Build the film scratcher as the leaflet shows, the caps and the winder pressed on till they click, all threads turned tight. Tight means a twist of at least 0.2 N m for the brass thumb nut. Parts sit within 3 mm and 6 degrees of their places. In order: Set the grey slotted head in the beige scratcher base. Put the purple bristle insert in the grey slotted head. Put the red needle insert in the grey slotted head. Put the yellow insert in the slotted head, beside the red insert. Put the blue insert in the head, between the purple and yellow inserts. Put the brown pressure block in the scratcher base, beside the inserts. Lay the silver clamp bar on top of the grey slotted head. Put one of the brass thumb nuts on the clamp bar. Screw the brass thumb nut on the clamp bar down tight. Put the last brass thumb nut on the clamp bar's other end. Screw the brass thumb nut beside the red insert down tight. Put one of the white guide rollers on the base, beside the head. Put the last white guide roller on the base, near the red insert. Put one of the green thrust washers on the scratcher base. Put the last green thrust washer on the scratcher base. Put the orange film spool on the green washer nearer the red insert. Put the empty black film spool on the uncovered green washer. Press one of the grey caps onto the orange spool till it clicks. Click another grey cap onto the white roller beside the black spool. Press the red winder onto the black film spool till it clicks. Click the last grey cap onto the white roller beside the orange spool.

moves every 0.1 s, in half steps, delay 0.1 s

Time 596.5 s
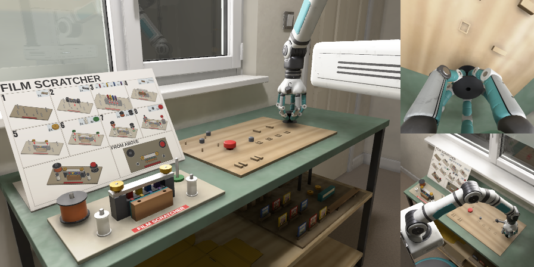C517 R585574541500600500480500598023t500481645i516495647m512516646r488516647l483494646e596439469

hold
hold
R501498499
R500494497
R494484489
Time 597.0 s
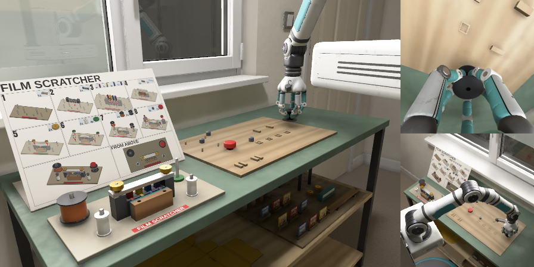C517 R585573540500600500480500598023t500481645i516495647m512516646r488516647l483495646e596438469

R483468480500498500500
R468442464500496500500
R453420445500494500500
R436416424500492500500t500504498i487506493m492491494r509490493l512505493
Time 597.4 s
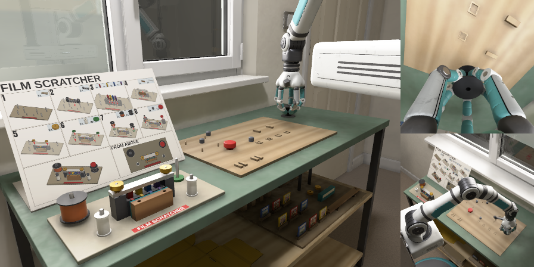C517 R581566536500600500479500598023t500481645i516495647m512516646r488516647l483495646e594431465

R424426411500492500500
R417452404497490500500
R414476401497490500500
R414492401499490501500
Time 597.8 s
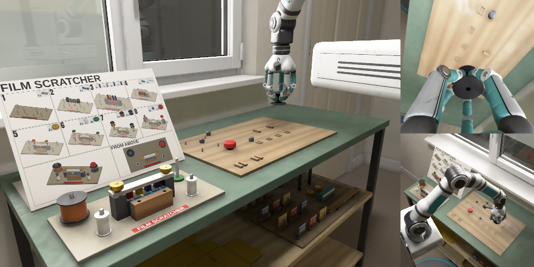C517 R566551518500600501473499596023t500481645i516495647m511516646r488516646l484495646e588415450

R414496401499490501500
R415498400499490501500
R417500401500490500500
R415498403500490500500
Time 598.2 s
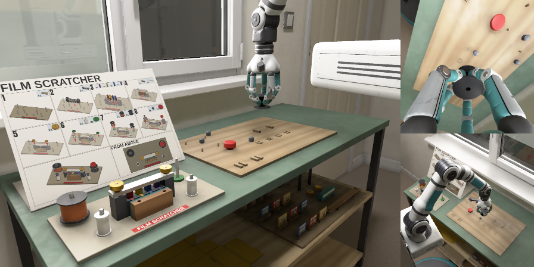C517 R546550497500600501465499594023t500481645i516495647m511516646r488516646l484495646e579409440

R415498403499490501500
R415498403499490501500
R417498401499490501500
R415498403499490501500
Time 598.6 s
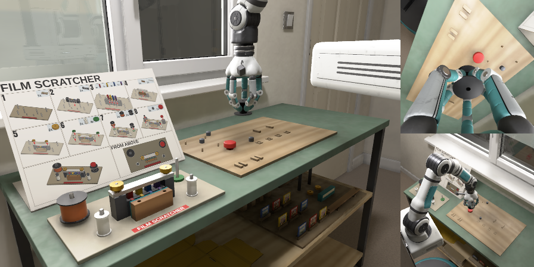C517 R527550475501600501459499591023t500481645i516495647m511516646r488516646l484495646e570407430

R415498403499490501500
R415498403499490501500t500503499i487506492m491491494r510490493l512506493
R414498401499488501500
R415500400497488500500
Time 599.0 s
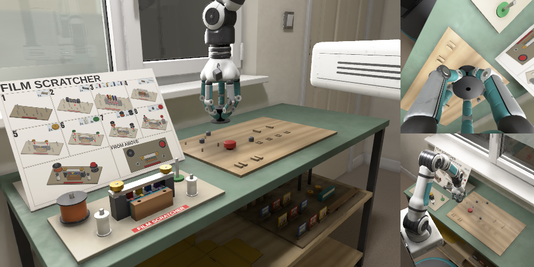C517 R508550454500600501452499588023t500481645i516495647m511516646r488516646l484495646e562407420

R417498404499490501500
R423500412499492501500
R433502422499492501500
R450516439499494501500
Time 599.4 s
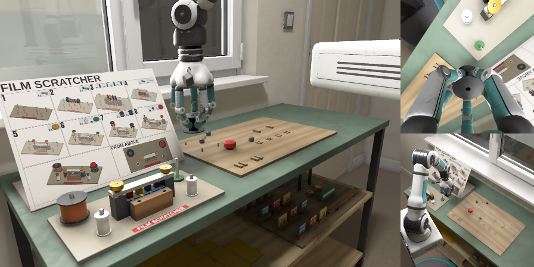C517 R490551434501600501445500584023t500481646i516495647m511516646r488516646l483495646e553411410

R465530458499496501500
R482542478
R494546492
R501538499
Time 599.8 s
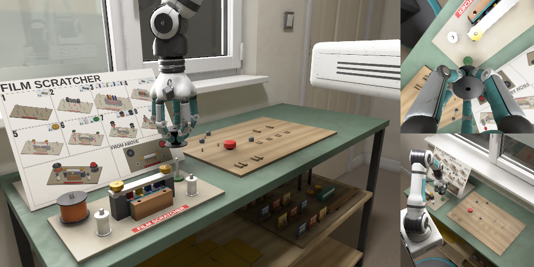C517 R481557424501600500442500582023t500481646i516495647m511516646r488516646l483495646e545416407

R503524500
R503510500
hold
hold
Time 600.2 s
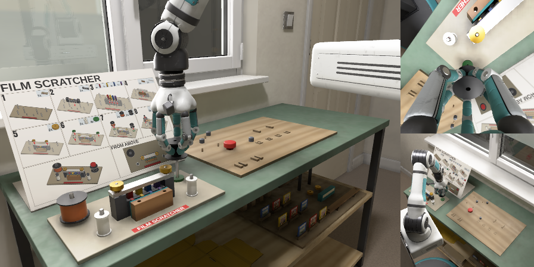C517 R481563424500600500442500582023t500481646i516495647m511516646r488516646l483495646e542420408

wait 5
R504500498
R504502498
R503504500
R503506500r511489492l513506492
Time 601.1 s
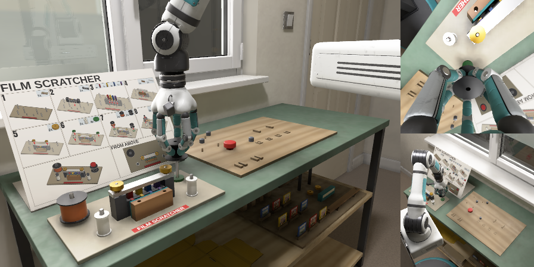C517 R481564424500600500442500582023t500481646i516495647m511516646r488516646l483495646e542420408

R503506500
R501506499
hold
hold
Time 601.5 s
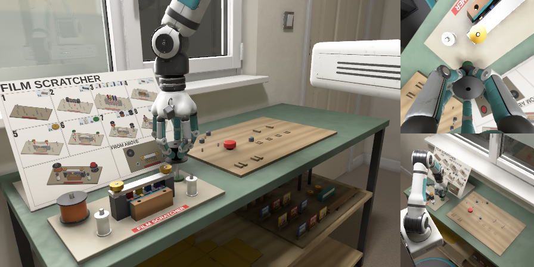C517 R481566424500600500442500582023t500481646i516495647m511516646r488516646l484495646e541421408

hold
R503506500
R503518500
R503534500
R503544500
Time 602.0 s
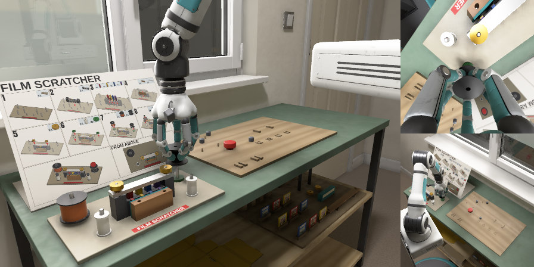C517 R481568424500600500442500582023t500481646i516495647m511516646r488516646l484495646e540423408

R503538500
R501524499
R501514499
R501510501
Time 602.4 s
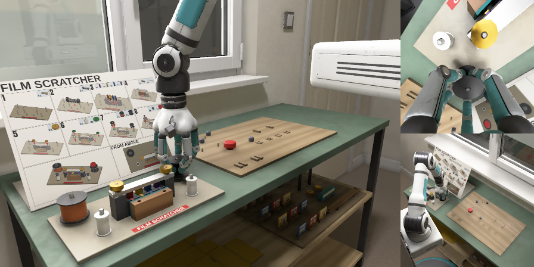C517 R482576423500600500442500582023t500481646i516495647m511516646r489516646l484495646e537428409

hold
R501500499
hold
hold
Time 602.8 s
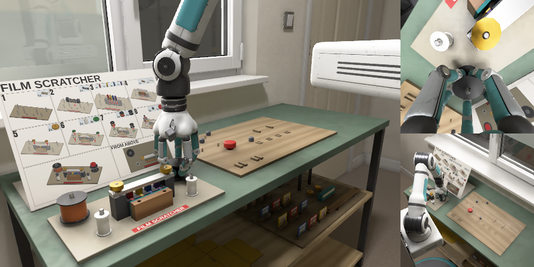C517 R482577424500600500442500582023t500480646i516495647m511516646r489515646l484495646e536429409

R503498500t500503499i490505494m493494496r508492494l510504494
R503496500t500501500i497502499m498498499r503497499l503501499
Rt500499500i501500500m500501500r500501500l499500500
hold
Rt500499499m500500499r500500499
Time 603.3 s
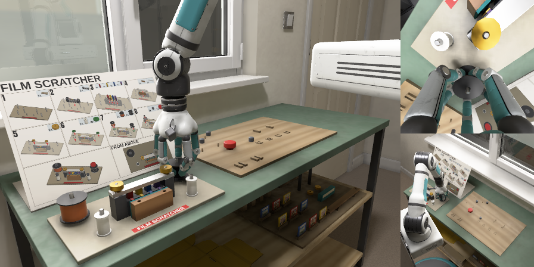C517 R482577424500600500442500582025t500479646i517495647m512517647r488516647l483495646e536429409

R500496500i501500500m500501500r500500499l499500500
R500490500t500497500i503499500m502502500r498502500l497499500
R503484500t500493500i509497499m504506500r496506500l491497500
R503474500t500488500i512496499m506508500r494509500l489496500
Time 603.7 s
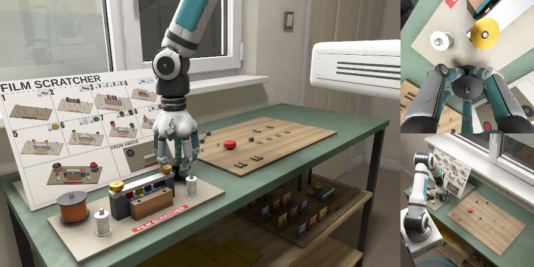C517 R481576424500600500442500582028t500477646i519494647m513518646r487517646l481494646e536429409

R503466500t500487500i513496500m507509500r494510500l488496500
R503470497t500489500i512496500m507510500r493510500l488496500
R503480497t500490500i511496500m507510500r493509500l489496500
Rt500495500i508497500l492497500
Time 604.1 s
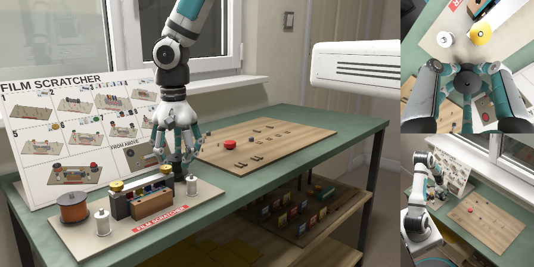C517 R481571424500600500442500582054t500463646i532490646m520528646r480527646l468490646e539425409

R503496500
Rm501501500
hold
R503496500i499500500m500499500r501499500l501500500
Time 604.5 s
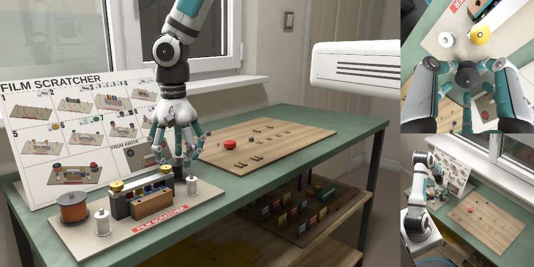C517 R481570424500600500442500582068t500458646i540487646m525534646r475533646l460487646e539424408

R501486499t500504500i495502500m498496500r503496500l505502500
R501472499t500508500i492503500m495493500r505494500l508503500
R503450500t500510500i490503500m494492500r506492500l510503500
R506436505t500501500i498500500m499499500r501499500l502500500
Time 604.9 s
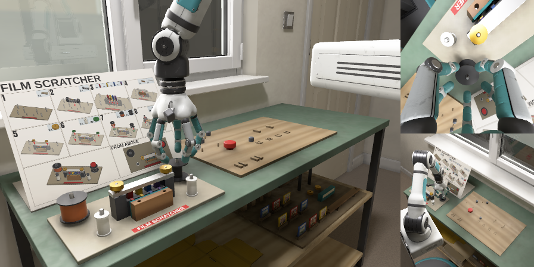C517 R482566424500600500442500582057t500463646i534489646m522530646r479529646l466489646e541422408

R514438518500498500500t500504499i493502498m496495498r504494498l507502498
R523452531500496500500t500501500i498501500m499499500r501499500l502501500
R534472552500496500500t500504501i496501501m498497501r502497501l504501501
R542488573500494500500t500503501i499501501m499498501l501501501
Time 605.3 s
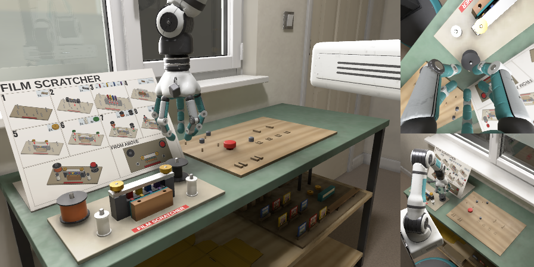C517 R485554429500600500441500581048t500467646i529490646m519526646r482525646l471490646e548415408

R546498592500492500500t500500501m500499500r500499500
R546498605500490500500t500504499i493502498m496494498r504494498l507502498
R542498612501490499500t500502500i499500500m499499500r501499500l501500500
R533498616501490499500
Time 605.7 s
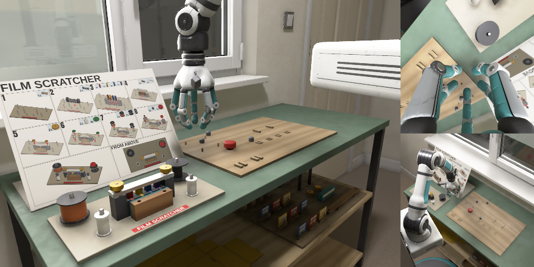C517 R494554450500600499436500577041t500470646i525492646m517523646r484522646l475492646e553413418

R524504618500490500500i503499501l497499501
R518510618500490500500
R508524614503490500500
R500540605503492500500
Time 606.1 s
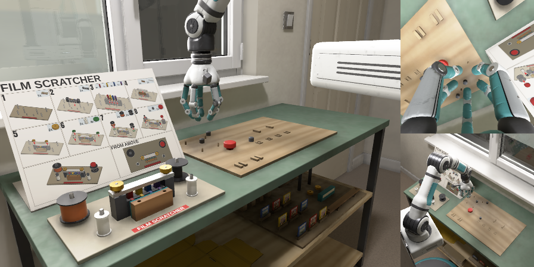C517 R499556476500600499430501572041t500471647i527491647m517523646r483523647l473491647e555418430

R496556585501494501500
R495566565501494501500
R497562540
R498552520
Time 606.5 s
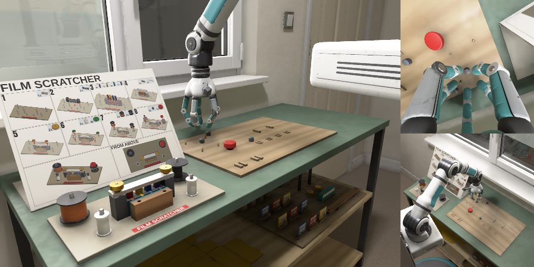C517 R498569493500600499427501568041t500471647i527491647m517523646r483523647l473491647e552433442

R500534506
R503520500
R501508499
hold
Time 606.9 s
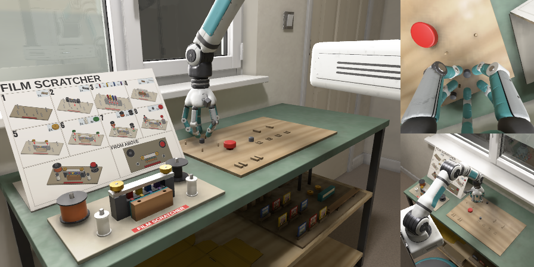C517 R497576495500600500427500568041t500471647i527491647m517523646r483523647l473491647e550440446

hold
hold
R503502500t500504500i496501500m498498500r502497500l504501500
R503510500t500505500i495502500m497496500r503496500l505502500
R503516500t500506500i495502500r503496500l505502500
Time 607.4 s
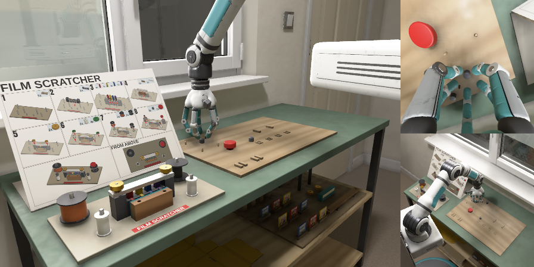C517 R497577495500600500427500568039t500473647i526491647m516523647r484522647l474491647e549440446

R501518499t500505500i495502500m497496500r503496500l505502500
R501516499t500505500i495502500m497496500r503496500l506502500
R503510497t500505500i494502500m497496500r503496500l506502500
R503502500t500506500i494502500m497496500r503495500l506502500
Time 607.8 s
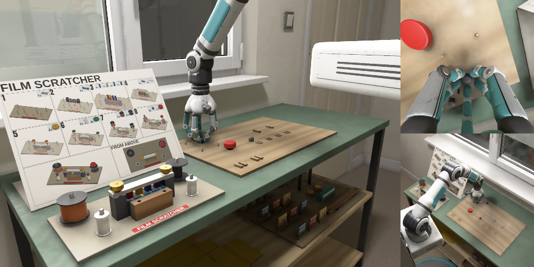C517 R497581495500600500427500568026t500480647i520494647m513518647r487517647l480494647e548443447

Rt500506500i494502500m497496500r503495500l506502500
Rt500506500i494502500m497496500r504495500l506502500
Rt500506499i494502499m497496499r504495499l506502499
Rt500501499i498500499m497495500r501499499l502501499
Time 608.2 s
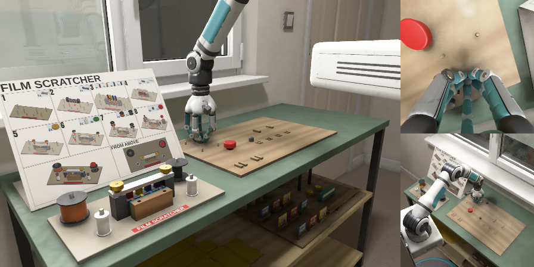C517 R497581495500600500427500568016t500486648i515495648m510514647r490513648l486495648e548444447

Rt500506497i491503495m496494496r505493495l508503495
Rt500510494i485505491m492489492r509487491l515505491
Rt500515491i480507487m489485487r512483487l520506487
Rt500514492r512483488
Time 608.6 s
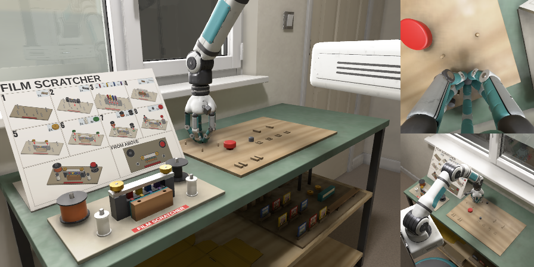C517 R497581495500600500427500568013t500487647i513496647m509513647r491512647l487496647e548444447

Ri481506488m489485489
R501496499
R501492499m490486490
R504484498
